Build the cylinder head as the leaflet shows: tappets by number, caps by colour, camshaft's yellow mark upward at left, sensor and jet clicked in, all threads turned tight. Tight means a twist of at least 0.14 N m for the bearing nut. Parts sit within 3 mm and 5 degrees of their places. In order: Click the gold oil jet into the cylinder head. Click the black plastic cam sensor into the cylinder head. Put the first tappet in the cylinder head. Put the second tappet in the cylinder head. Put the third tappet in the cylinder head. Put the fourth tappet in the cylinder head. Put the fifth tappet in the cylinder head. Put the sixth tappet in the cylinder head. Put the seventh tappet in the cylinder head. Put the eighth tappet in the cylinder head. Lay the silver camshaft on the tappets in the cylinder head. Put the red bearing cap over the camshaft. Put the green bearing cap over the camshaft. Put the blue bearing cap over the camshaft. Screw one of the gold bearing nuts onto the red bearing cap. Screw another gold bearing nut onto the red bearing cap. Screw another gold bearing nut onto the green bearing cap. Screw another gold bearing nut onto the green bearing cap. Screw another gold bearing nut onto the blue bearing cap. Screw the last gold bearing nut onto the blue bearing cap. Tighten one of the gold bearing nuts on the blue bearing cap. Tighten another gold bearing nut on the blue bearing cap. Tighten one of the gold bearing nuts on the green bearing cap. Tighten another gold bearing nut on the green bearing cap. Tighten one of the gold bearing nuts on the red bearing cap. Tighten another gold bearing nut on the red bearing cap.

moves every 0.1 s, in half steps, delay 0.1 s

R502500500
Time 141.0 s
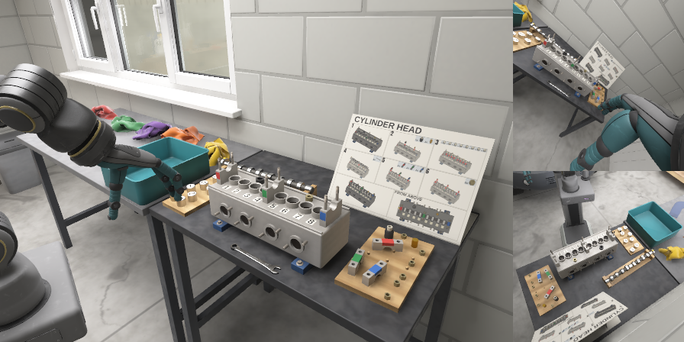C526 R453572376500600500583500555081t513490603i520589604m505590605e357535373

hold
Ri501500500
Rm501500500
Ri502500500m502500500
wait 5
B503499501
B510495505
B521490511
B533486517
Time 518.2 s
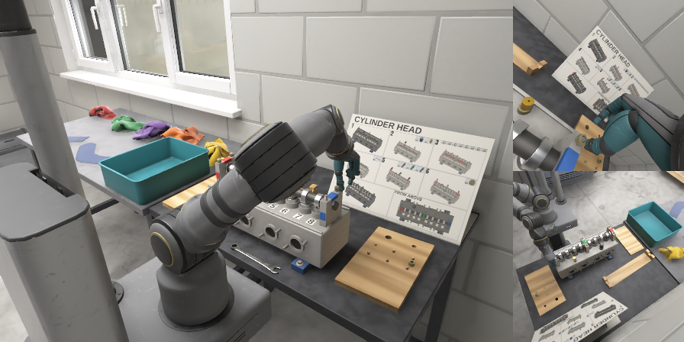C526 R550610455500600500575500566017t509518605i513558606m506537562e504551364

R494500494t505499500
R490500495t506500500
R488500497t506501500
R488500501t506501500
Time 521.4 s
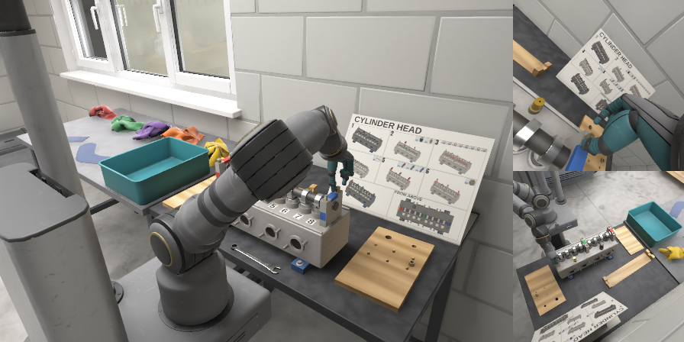C526 R547611456500600500574500567019t513516605i513558606m506537562e503550363

R511500511t501508499e513506507
R515500509500498500500t500508499
R518500505t498508499
R518500499
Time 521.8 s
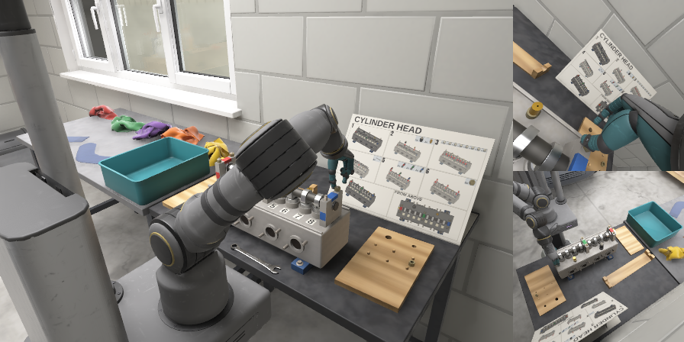C526 R548611458500600500574500567014t517521605i513558606m506537562e505551365

R516500493t495504499
R513500489t494501499
R509500485t493499500
R501500486t496496501
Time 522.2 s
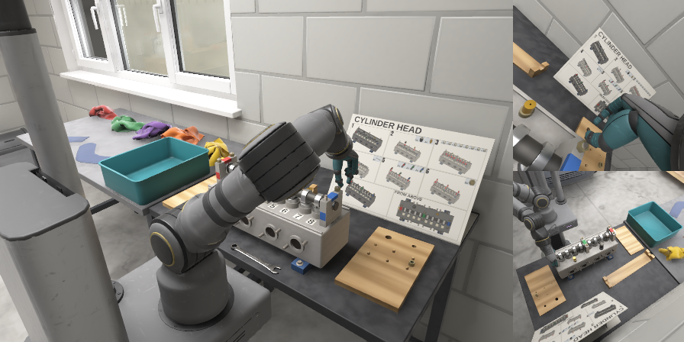C526 R550611457500600500574500567008t513527603i513558606m506537562e506552365

R493500486t497496501
R491500489t499493501
R487500493t499491502
R488500497t501490502
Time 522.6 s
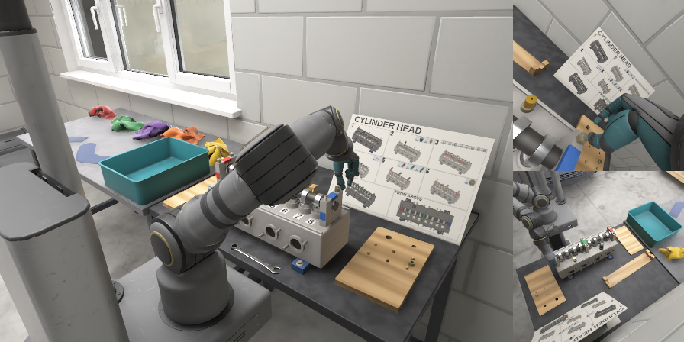C526 R549611454500600500574500567008t509527603i513558606m506537562e504552362

R486502503t503490502
R486502507t504491501
R489500513t506494501
R493500515t506498500
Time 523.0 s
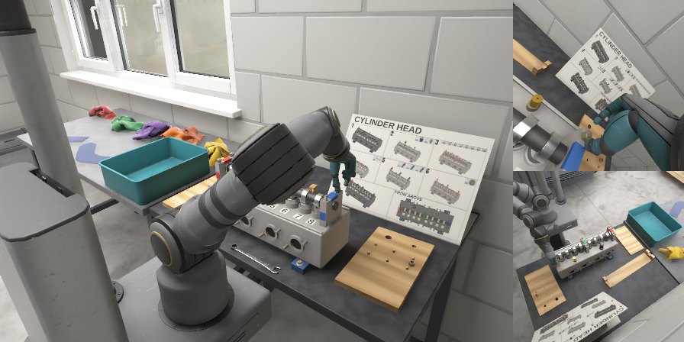C526 R547611455500600500574500567020t510515605i513558606m506537562e503551363

R499500514t505502500
R505500512t503504500
R509500511500498500500t502505500
R513500509t501507500
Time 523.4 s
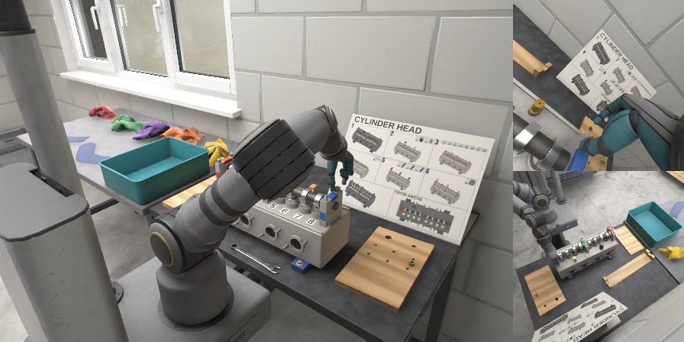C526 R547611457500600500574500568021t516514605i513558606m506537562e504550364

R516500505t499508499
R516500499t497507499
R516500493
R513500489t493505499
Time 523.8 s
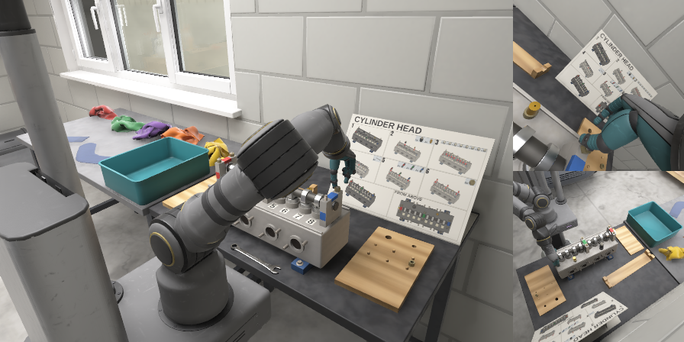C526 R549611458499600500573500568014t519521605i513558606m506537562e505551365

R511500483t491504499
R505500484t489500499
R499500486t491497500
Rt495494501
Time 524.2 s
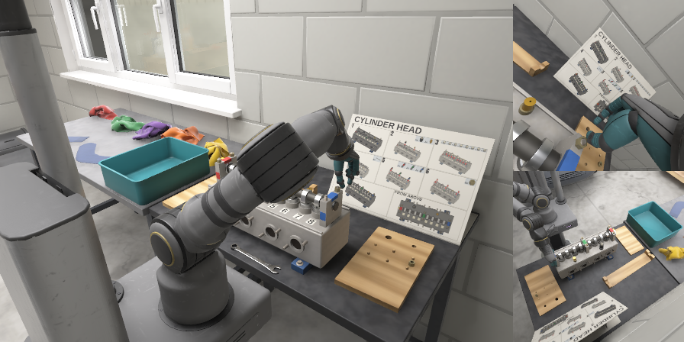C526 R550611456500600500573500568006t512528603i513558606m506537562e505551364

R496500496t498493501
R498500496t502495501
R496500496t503496501
R496500496t504497501
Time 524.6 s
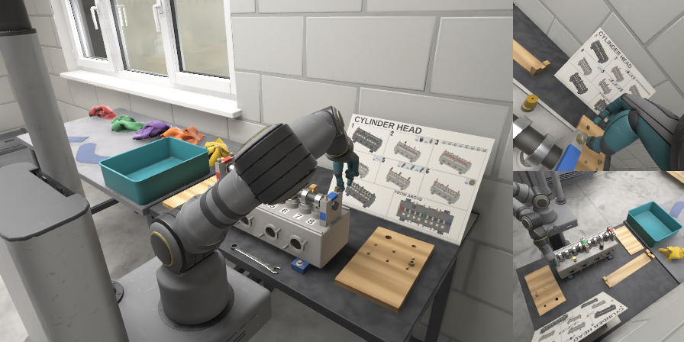C526 R550611455500600500573500568012t508522604i513558606m506537562e504551363

R492500499t505497501e500504496
R488500501t506497501
R486498505t506498501
R489498509t506500500
